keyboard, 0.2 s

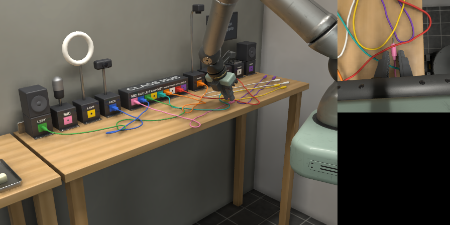R 221 466 1400, 39 85 37, 69 0 -72, 16. Camera 497, -1 35 94, 100 3 0

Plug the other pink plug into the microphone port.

> d1 f10
